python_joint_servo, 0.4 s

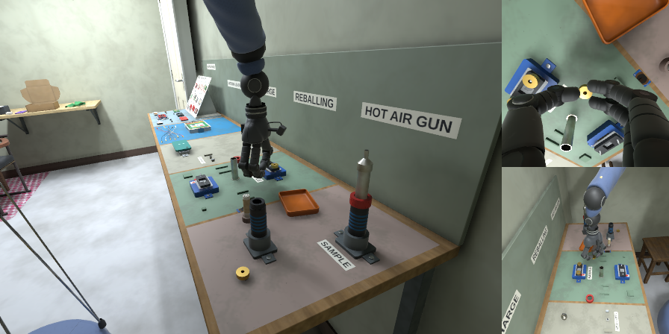R joints 100 31 -125 91 -60 8 -63, 826 -229 51, 0 0 -100, -84 -54 0, 12, tips 0 -20 159, 15 12 160, -15 17 161. Torso joints 755. Base. Camera 465 -853 383, 43 81 -39, 87 -49 -6
arm.servo_j([1.737, 0.546, -2.186, 1.582, -1.039, 0.131, -1.107])
arm.gripper.move(0.012)
arm.move_thumb(0.000, -0.020, 0.159)
arm.move_index(0.015, 0.012, 0.160)
arm.move_middle(-0.015, 0.017, 0.161)
torso.move(0.755)
base.move(0.000, 0.000, 0.000)

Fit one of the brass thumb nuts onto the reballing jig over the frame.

arm.servo_j([1.791, 0.537, -2.194, 1.710, -1.037, 0.115, -1.660])
arm.gripper.move(0.000)
arm.move_thumb(0.000, -0.013, 0.155)
arm.move_index(0.015, 0.009, 0.159)
arm.move_middle(-0.015, 0.010, 0.157)
torso.move(0.753)
